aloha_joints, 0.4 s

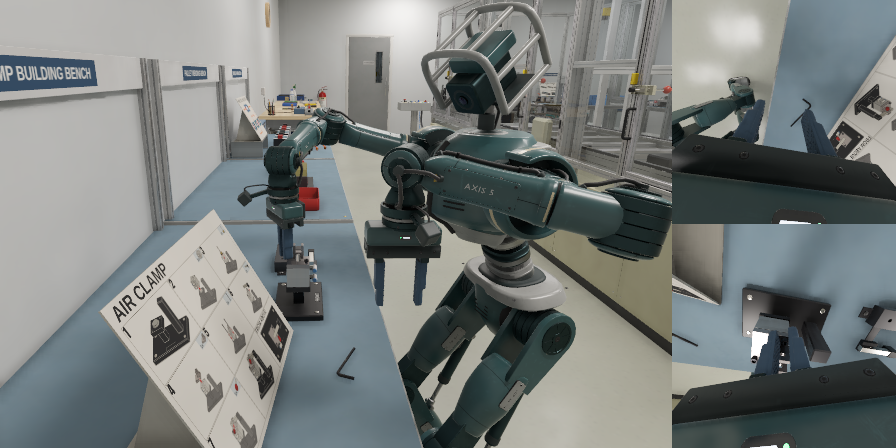R joints 108 10 -109 76 -68 81 49, 502 -14 130, -2 0 -100, 20 -98 -1, 13. L joints 118 76 -104 114 101 -99 -64, 383 358 180, 1 0 -100, 98 -21 1, 50. Torso joints 337. Base. Camera 661 1001 517, -25 -92 -30, -97 26 0
[2.065, 1.321, -1.810, 1.983, 1.770, -1.736, -1.123, 0.45, 1.887, 0.178, -1.894, 1.327, -1.184, 1.407, 0.860, 0.12, 0.337, 0.000, 0.000, 0.000]

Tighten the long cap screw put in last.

[2.065, 1.321, -1.810, 1.984, 1.770, -1.736, -1.122, 0.45, 1.890, 0.181, -1.900, 1.332, -1.180, 1.402, 0.916, 0.00, 0.337, 0.000, 0.000, 0.000]
